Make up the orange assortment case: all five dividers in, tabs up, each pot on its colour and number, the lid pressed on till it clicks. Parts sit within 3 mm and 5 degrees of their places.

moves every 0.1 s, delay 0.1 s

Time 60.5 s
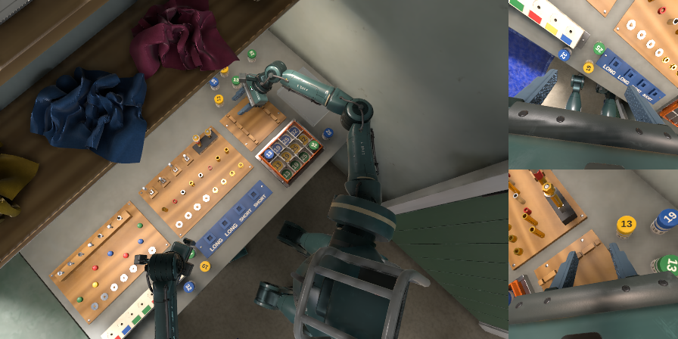C576 R476789385434573482474500597052e575742353 L446754243501600499539500592110e455708169

R458500525501521503500
R471500519501515502500
R483501512501510501500
R492500506501505501500
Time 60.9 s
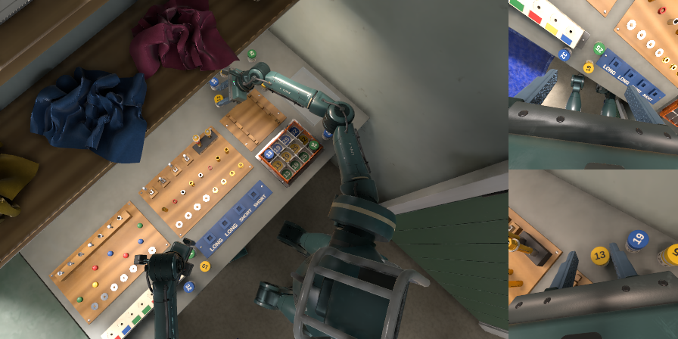C576 R463789393430571498497500600052e564744352 L446754243501600499539500592110e455708169

hold
hold
hold
R500506501501500500492
R500511501
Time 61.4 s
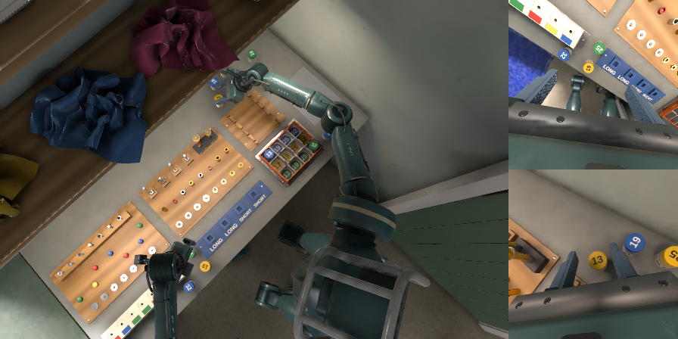C576 R462789393429570500499499600052e564745352 L446754243501600499539500592110e455708169

R500516501
R500518500
R500514500
R500507501500500500486
